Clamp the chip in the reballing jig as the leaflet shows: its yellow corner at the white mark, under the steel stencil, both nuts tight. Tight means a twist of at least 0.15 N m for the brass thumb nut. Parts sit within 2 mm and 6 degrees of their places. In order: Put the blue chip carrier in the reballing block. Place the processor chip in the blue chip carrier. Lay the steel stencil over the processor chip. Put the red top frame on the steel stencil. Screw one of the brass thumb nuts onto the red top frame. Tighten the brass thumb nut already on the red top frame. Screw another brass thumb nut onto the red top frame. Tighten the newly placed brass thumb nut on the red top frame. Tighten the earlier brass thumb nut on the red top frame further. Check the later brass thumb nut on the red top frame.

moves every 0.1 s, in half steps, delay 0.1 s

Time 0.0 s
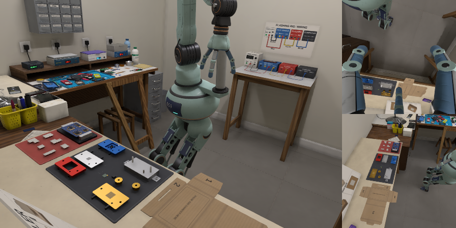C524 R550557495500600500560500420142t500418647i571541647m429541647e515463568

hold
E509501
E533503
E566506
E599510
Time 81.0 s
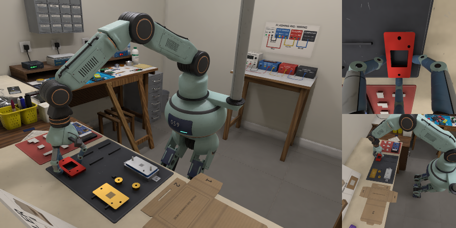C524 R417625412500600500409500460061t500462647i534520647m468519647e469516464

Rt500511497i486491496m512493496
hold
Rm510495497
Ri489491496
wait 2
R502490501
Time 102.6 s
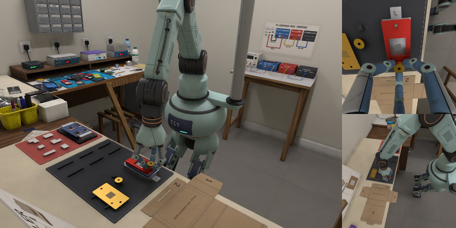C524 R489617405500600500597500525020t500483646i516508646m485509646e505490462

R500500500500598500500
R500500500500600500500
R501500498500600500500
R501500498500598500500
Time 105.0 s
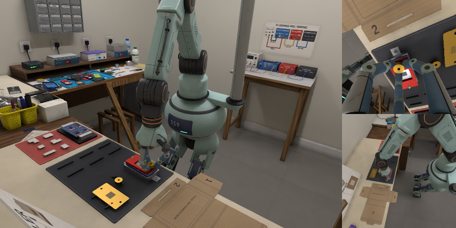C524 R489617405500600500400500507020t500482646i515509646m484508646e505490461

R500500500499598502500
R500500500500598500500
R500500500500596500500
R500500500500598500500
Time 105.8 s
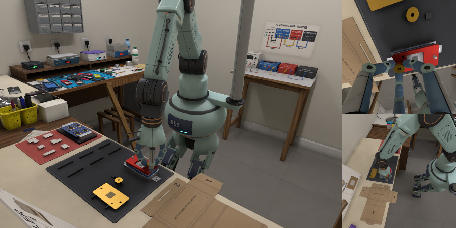C524 R489617405500600500490500600020t500483646i516509646m484510646e505490461

R500500500500506500500
hold
hold
R500500500500500500500t500504499i495498498m505497498
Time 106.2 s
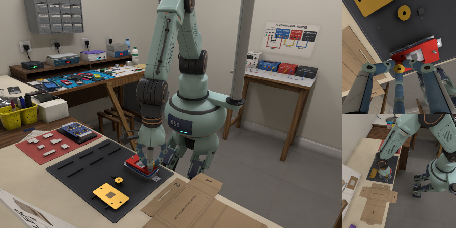C524 R489617405500600500500500600021t500482646i516509646m484510646e505490462

Rt500499500i499500500m501500500
Rt500498500i502501500m498501500
Rt500496500i503502500m496502500
Rt500493500i506504500m494503500
Rm494503500
Rm496502500
hold
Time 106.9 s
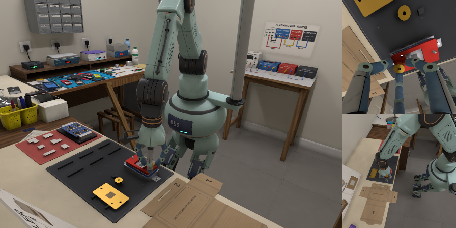C524 R489617405500600500500500600034t500475646i521512646m479513646e505490462

R500500500500492500500
R501500498500478500500
R501500498500452500500
R500500500500422500500
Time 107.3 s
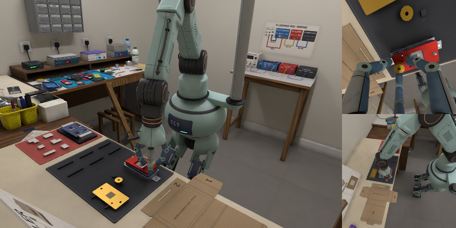C524 R489617405500600500493500600037t500474646i523513647m477514646e505490461

R499500502500402500500
R500500500500396500500
R500500500500398500500
R500500500500398500500
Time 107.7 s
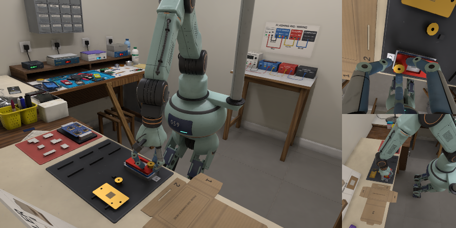C524 R489617405500600500432500573037t500474646i523513647m477514646e505490461

R500500500500396500500
R500500500500396500500
R500500500500396500500
R500500500500396500500
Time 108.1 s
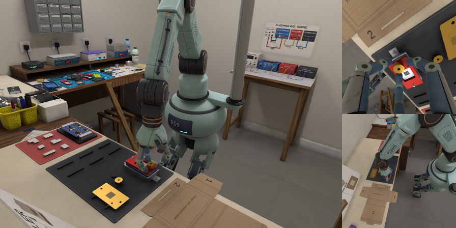C524 R490617405500600500400500505037t500474646i523513647m477514646e505490462

R500500500500396500500
R500498500500398500500
R500498500500396500500
R500500500502394501500
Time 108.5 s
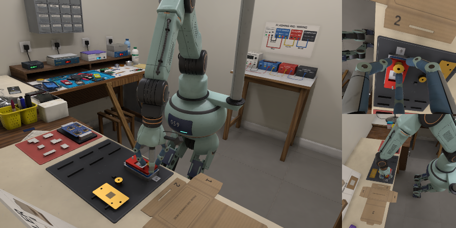C524 R490617405500600499426500433037t500474646i523513647m477514646e505490462

R500502500502396501500
R500500500500398500500
R500500500500398500500
R499500502500398500500
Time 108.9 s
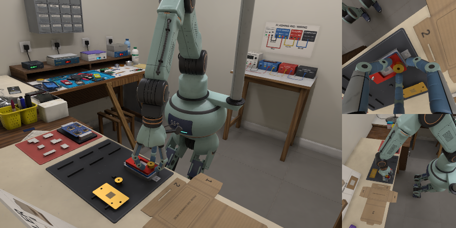C524 R490617405500600500495500400037t500474646i523513647m477514646e505490462

R500500500500398500500
R500500500500396500500
R500500500502396501500
R500500500502396501500
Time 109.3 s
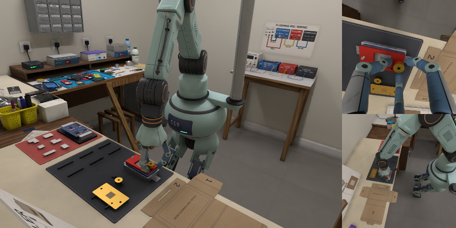C524 R490617405500600500567500426037t500474646i523513647m477514646e505490462

R500500500500398500500
R500500500500396500500
R500500500500396500500
R500500500500396500500
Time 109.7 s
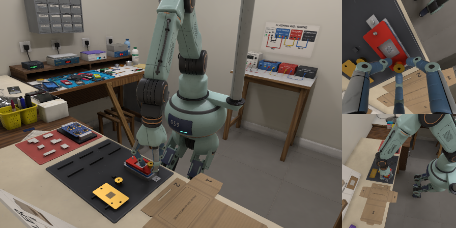C524 R489617405500600500600500494037t500474646i523513647m477514646e505490462

R500500500500396500500
R500500500500396500500
R500500500500412500500
R500500500500438500500
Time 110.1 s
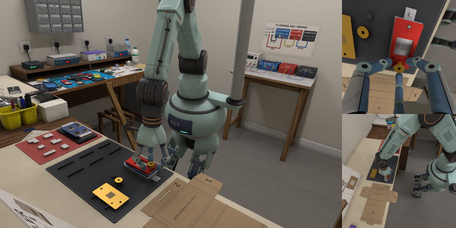C524 R490617405500600500575500567037t500474646i523513647m477514646e505490462

R500500500500466500500
R500500500500486500500
hold
hold
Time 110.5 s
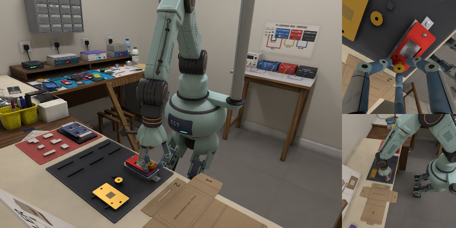C524 R490617405500600500550500586037t500474646i523513647m477514646e505490462

Rt500505500i495497500m505497500
Rt500511500i490494500m510494500
Rt500511500i490494500m510494500
Rt500502499i496498498m504497498
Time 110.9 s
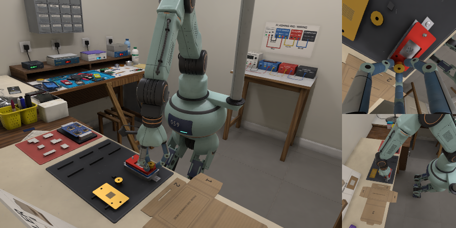C524 R489617405500600500550500586023t500481646i517510647m483510647e505490462

Rt500504497i493496495m506496496
Rt500507496i489494494m510494494
R500500500500504500500t500505498i494496497m506497497
R500500500500516500500
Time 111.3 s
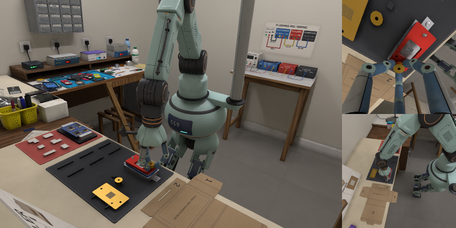C524 R489617405500600500551500586020t500482646i516509646m484509646e505490461

R500500500500534500500
R500500500500564500500
R498500499500590500500
R498500499500600500500
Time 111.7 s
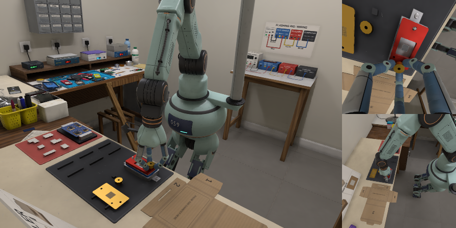C524 R490617405500600500578500562020t500482646i516508646m485510646e505490461

R500500500500602500500t500505498i491496496m506495497
R500500500500602500500t500506497i490496495m507493496
R501500498500602500500
R500500500500604500500
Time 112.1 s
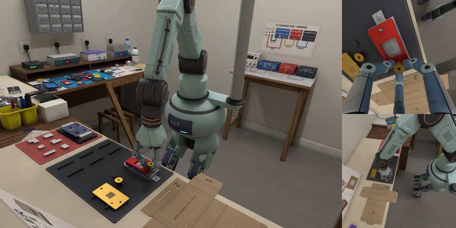C524 R489617405500600500600500490020t500482645i516509646m485509646e505490461

R500500500500604500500t500507497
R501500498500604500500
R501500498500604500500
R500500500500604500500
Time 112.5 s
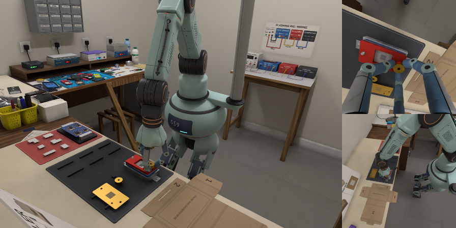C524 R490617405500600500563500423020t500482646i516508645m485508646e505490461

R500500500500604500500
R501498498500604500500
R501498498500604500500
R500500500500604500500
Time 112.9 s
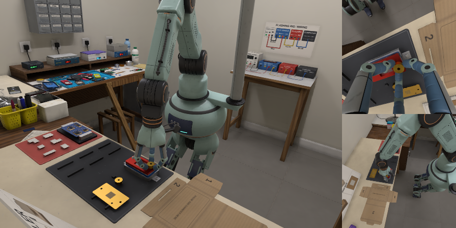C524 R490617405500600500481500402020t500482646i515508645m484508646e505490461

R500500500498604499500
R500500500498604499500
R500498500500604500500i492495497m508495496
R500498500500602500500
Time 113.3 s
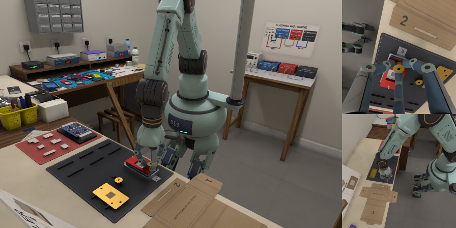C524 R489617405500600500423500437020t500482646i515508645m484508646e505490461

R501498498500604500500
R501498498500604500500
R500500500500602500500
R500498500500604500500
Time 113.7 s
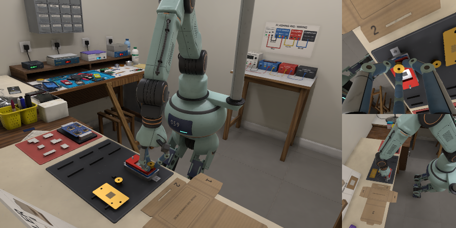C524 R489617405500600500400500509020t500482646i515508646m484509646e505490461

R500498500500604500500
R500498500500604500500
R500498500500606500500
R501498498500604500500
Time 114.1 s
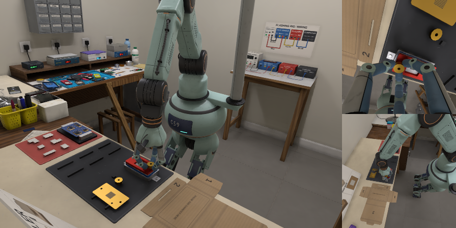C524 R489617405500600500436500577020t500482646i516508646m484509646e505490461

R501498498500598500500
R500498500500576500500
R500500500500548500500
R500500500500524500500t500505498i492496496m506494497
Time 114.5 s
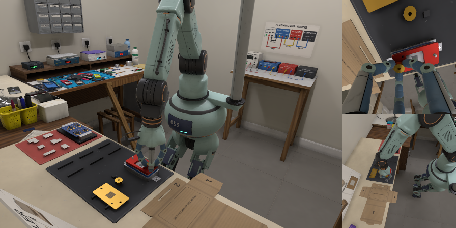C524 R489617405500600500494500600020t500482645i516508646m485509646e505490462

Rt500504499i494497497m504495498
Rt500504498
hold
Rt500503499i496498498m504497498
Rt500501499i498499499m501499499
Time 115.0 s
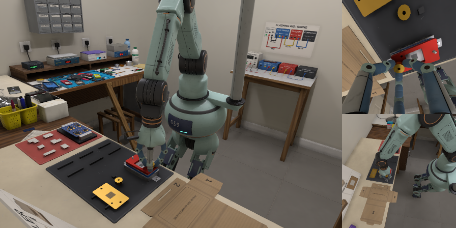C524 R489617405500600500501500600022t500481646i516509646m484509646e505490462

Rt500499500i501500500m499501500
Rt500497500i503501500m497501500
Rt500495500i504502500m496502500
Rt500494500i506504500m495503500
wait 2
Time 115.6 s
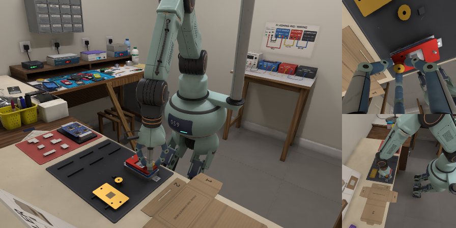C524 R489617405500600500501500600034t500475646i522512646m479512646e505490462

R500500500500498500500t500499501i501501500
R500498500500484500500t500499501
R500498500500466500500
R500498500500436500500
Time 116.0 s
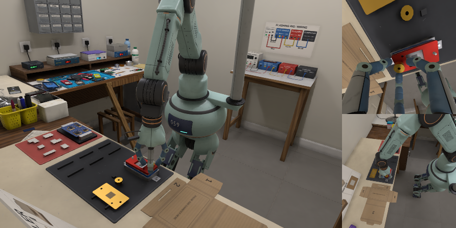C524 R489617405500600500492500600037t500474647i523513646m478513646e505490462

R500500500500410500500
R501500498500400500500
R501500498500398500500
R500500500500396500500
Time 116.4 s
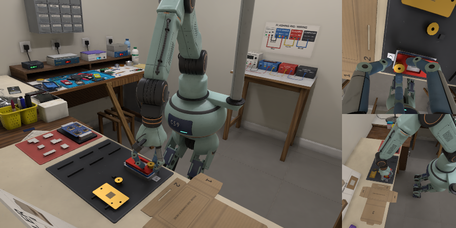C524 R490617405500600500432500574037t500474647i523513646m478513646e505490462

R500500500500396500500
R500500500500396500500
R499500502500396500500
R499500502500396500500
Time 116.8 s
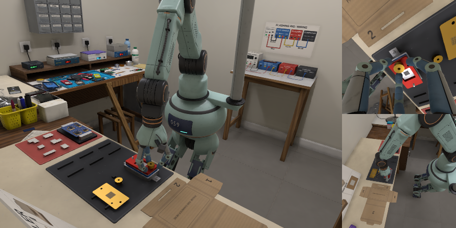C524 R490617405500600500400500504037t500474647i523513646m478513646e505490461

R500500500500396500500
R500500500500398500500
R500500500500398500500
R500500500500396500500
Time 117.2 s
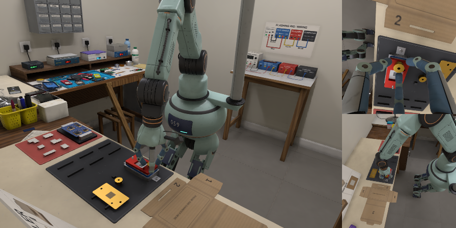C524 R490617405500600500426500433037t500474647i523513646m478513646e505490462

R500500500501396498500
R498500499501396498500
R498500499500396500500
R500500500500398500500
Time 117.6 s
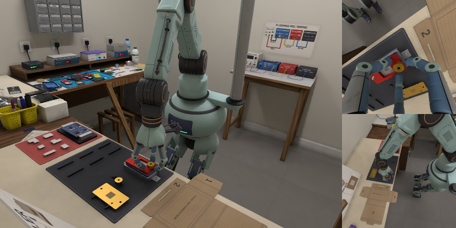C524 R489617405500600500496500400037t500474647i523513646m478513646e505490462

R502500501500398500500
R500500500500396500500
R500500500500396500500
R500500500500396500500
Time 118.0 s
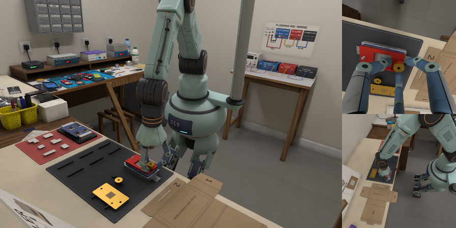C524 R489617405500600500574500433037t500474647i523513646m478513646e505490462

R500500500500398500500
R500500500500398500500
R500500500500398500500
R500500500500396500500
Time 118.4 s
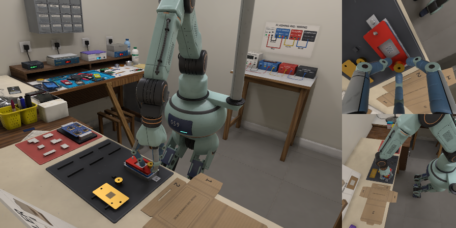C524 R489617405500600500600500504037t500474647i523513646m478513646e505490462

R500500500500396500500
R500500500500396500500
R500500500500400500500
R500500500498424499500
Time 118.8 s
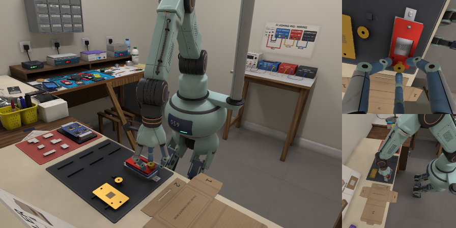C524 R489617405500600501575500566037t500474647i523513646m478513646e505490461

R500502500498452499500
R500500500500478500500
hold
hold
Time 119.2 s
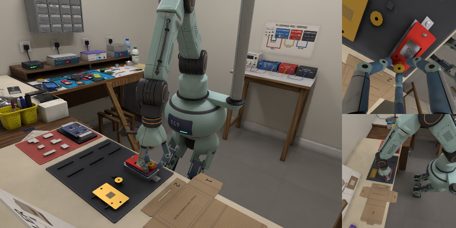C524 R489617405500600500551500586037t500474647i523513646m478513646e505490461

R500500500500500500500
hold
Rt500506500i495497500m505497500
Rt500512500i490494500m510494500
Rt500511500i490494500
Rt500504498i495497498m504497498
Rt500506496i492496495m507496495
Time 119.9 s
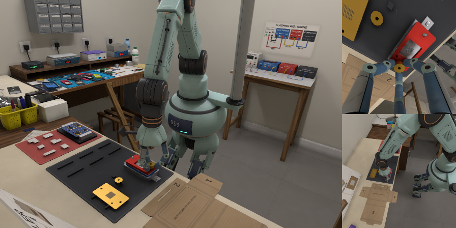C524 R490617405500600500551500586021t500482647i517509647m484509647e505490462

Rt500508495i489494493m511494493
R500500500500502500500i490494495m510495495
R500500500499516502500
R500500500499534502500
